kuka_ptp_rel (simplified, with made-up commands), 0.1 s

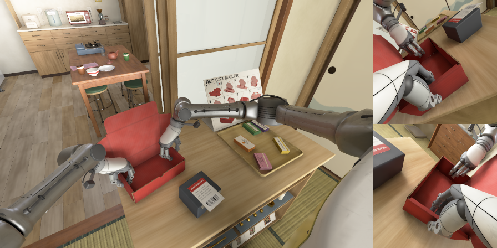R joints 61 31 -62 85 84 -69 -39, 645 -30 51, 2 -17 -99, -12 98 -17, 20, tips 16 35 133, 26 71 135, 7 72 135, -11 44 68. L joints 51 55 -59 96 98 -56 -48, 623 210 39, 0 0 -100, -8 100 0, 4, tips 17 -40 134, 25 -61 135, 7 -60 134, -11 -47 60. Torso joints 705. Base. Camera 130 242 667, 66 -44 -60, -54 -84 1

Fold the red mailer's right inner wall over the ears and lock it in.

R: PTP_REL {A1 -0.25, A2 0.19, A3 0.26, A4 0.11, A5 0.12, A6 0.34, A7 -0.34}
R: GRIP(4.9)
R: SET_thumb({thumb_x 0.1, thumb_y 1.8, thumb_z -1.3})
R: SET_middle({middle_x 0.0, middle_y -1.7, middle_z -0.9})
L: GRIP(0.5)
